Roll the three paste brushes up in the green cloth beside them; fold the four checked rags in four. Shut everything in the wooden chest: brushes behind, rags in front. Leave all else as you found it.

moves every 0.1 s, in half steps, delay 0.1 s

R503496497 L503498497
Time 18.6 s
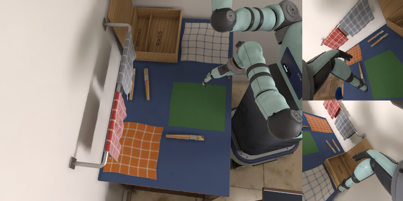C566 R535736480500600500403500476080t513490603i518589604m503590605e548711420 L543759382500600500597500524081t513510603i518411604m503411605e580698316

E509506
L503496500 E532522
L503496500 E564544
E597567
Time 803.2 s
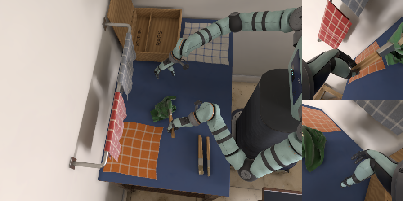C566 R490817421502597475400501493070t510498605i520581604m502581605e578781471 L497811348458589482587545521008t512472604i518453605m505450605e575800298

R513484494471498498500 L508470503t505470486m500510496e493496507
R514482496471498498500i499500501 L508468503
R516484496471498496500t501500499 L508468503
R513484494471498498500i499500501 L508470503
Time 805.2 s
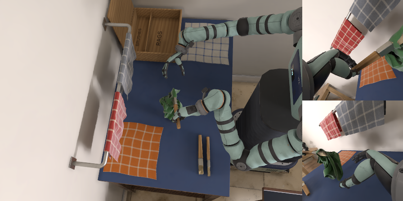C566 R501804415513542410401500486070t512498604i518581606m503581605e590795473 L503787351458589482587545521008t513472605i518453605m504450605e571799308

hold
hold
hold
hold
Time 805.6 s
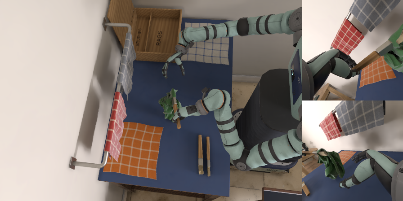C566 R501804415513542410401500486070t512498604i518581606m503581605e590795473 L503787351458589482587545521008t513472605i518453605m504450605e571799308

hold
R502498498
R501498496
hold
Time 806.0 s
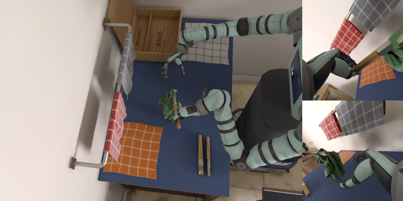C566 R501804414513542410401500486070t512498604i518581606m503581605e590795472 L503787351458589482587545521008t513472605i518453605m504450605e571799308

hold
hold
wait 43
R497496494498500500500t500499500i500501500m500501500
R493496489494500499500t500493499i500506499m500507500
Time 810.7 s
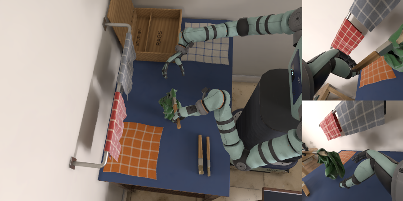C566 R501804414513542410401500486070t512498604i518581606m503581605e590795472 L503787351458589482587545521008t513472605i518453605m504450605e571799308

R486494482490500497500t500492499i500508499m500508500
R481492474486500498500
R476492471484500498500
R474494469482502498500
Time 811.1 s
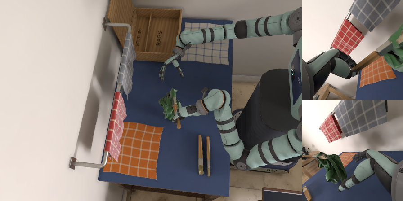C566 R497803410514533407401500486080t512490603i518589604m503589605e586794465 L503787351458589482587545521008t513472605i518453605m504450605e571799308

R474492467482502498500
R478494467484502498500
R486494468488502500500
R494494469492500499500
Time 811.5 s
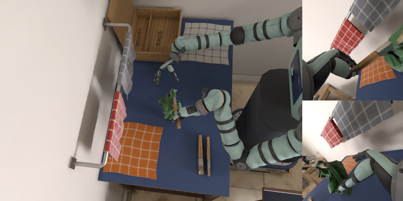C566 R491803402514520403401500486080t512490603i518589604m503589605e581793456 L503787351458589482587545521008t513472605i518453605m504450605e571799308

R500494468 L502496500
R504496467
R506496467
R508496469
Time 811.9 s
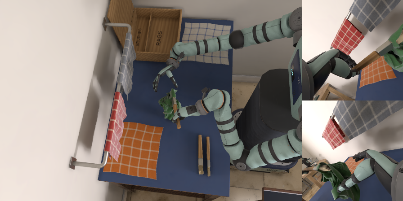C566 R490802395514518403401500486080t512490603i518589604m503589605e580794452 L503787351458589482587545521008t513472605i518453605m504450605e571799308

R508496467
R506496467 Lt504470486m500511495
R506496469
R508496469
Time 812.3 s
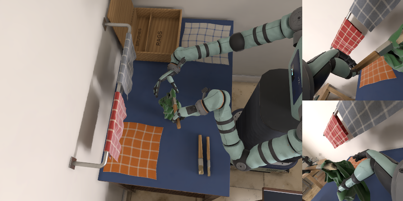C566 R491802388514518403401500486080t512490603i518589604m503589605e580795449 L503787351458589482587545521008t513472605i518453605m504450605e571799308

R508496467
R506496469
R506496471
R507496473
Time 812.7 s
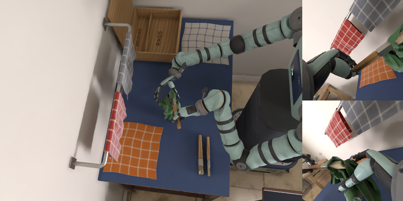C566 R492802381514518403401500486080t512490603i518589604m503589605e580795446 L503787350458589482587545521008t513472605i518453605m503451605e571799308

R505496479
R504496487
R503496494
R504496498
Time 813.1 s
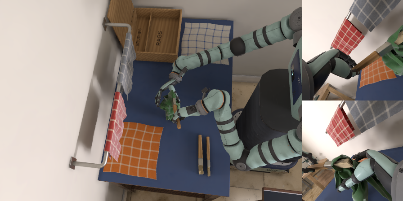C566 R493802377514518403401500486080t512490603i518589604m503589605e580795444 L503787350458589482587545521008t513472605i518453605m503451605e571799308

hold
hold
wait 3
R504496503
hold
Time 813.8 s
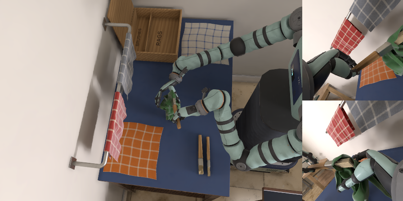C566 R493802377514518403401500486080t512490603i518589604m503589605e580795445 L503787350458589482587545521008t513472605i518453605m503451605e571799308

hold
R502496500
hold
Rt500504501i500493501m500495500
Ri500492501
Rt500506501i500493501m500495500
